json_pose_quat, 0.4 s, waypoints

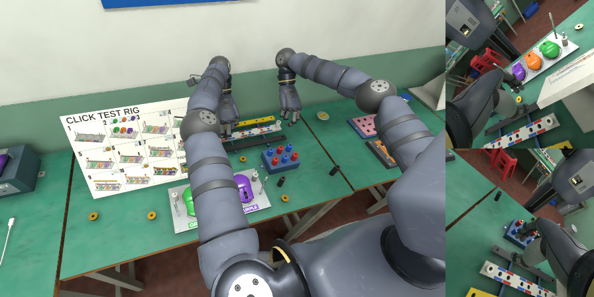R 574 -170 142, 0 0 -100, -100 -1 0, 32, tips 15 23 124, 24 71 126, 6 71 125, -10 40 66, -22 39 60. L 573 102 142, 0 0 -100, 100 0 0, 32, tips 15 -23 125, 23 -70 125, 6 -70 125, -10 -41 66, -22 -39 59. Base. Camera 64 280 742, 57 -21 -79, -29 -96 5
{"right": {"position": [0.574, -0.170, 0.142], "rotation": [0.002, -0.709, 0.705, 0.000], "gripper": 0.032, "thumb": [0.015, 0.023, 0.124], "index": [0.024, 0.071, 0.126], "middle": [0.006, 0.071, 0.125], "ring": [-0.010, 0.040, 0.066], "little": [-0.022, 0.039, 0.060]}, "left": {"position": [0.573, 0.102, 0.142], "rotation": [0.001, -0.706, -0.708, 0.002], "gripper": 0.032, "thumb": [0.015, -0.023, 0.125], "index": [0.023, -0.070, 0.125], "middle": [0.006, -0.070, 0.125], "ring": [-0.010, -0.041, 0.066], "little": [-0.022, -0.039, 0.059]}, "base": [0.000, 0.000, 0.000]}

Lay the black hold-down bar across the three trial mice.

{"right": {"position": [0.572, -0.172, 0.071], "rotation": [0.002, -0.707, 0.707, 0.002], "ring": [-0.010, 0.041, 0.066], "little": [-0.021, 0.040, 0.059]}, "left": {"position": [0.573, 0.103, 0.072], "rotation": [0.001, -0.707, -0.707, 0.001], "thumb": [0.015, -0.022, 0.125], "ring": [-0.010, -0.040, 0.065], "little": [-0.021, -0.039, 0.059]}}
